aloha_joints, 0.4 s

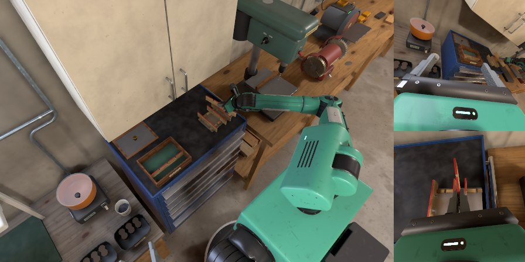R joints 43 59 -57 108 -145 50 45, 668 -324 97, 74 13 -66, 17 -99 0, 4. L joints -27 11 71 143 -82 79 -14, 301 437 248, 90 -35 -27, -24 -90 37, 110. Torso joints 802. Base. Camera 86 355 1134, 43 -37 -83, -66 -75 -1
[-0.478, 0.192, 1.242, 2.504, -1.431, 1.379, -0.243, 1.00, 0.759, 1.038, -0.991, 1.891, -2.538, 0.869, 0.788, 0.04, 0.802, 0.000, 0.000, 0.000]

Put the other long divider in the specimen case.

[-0.478, 0.191, 1.242, 2.503, -1.431, 1.379, -0.246, 1.00, 0.859, 0.949, -1.100, 1.876, -2.359, 0.782, 0.508, 0.00, 0.803, 0.000, 0.000, 0.000]
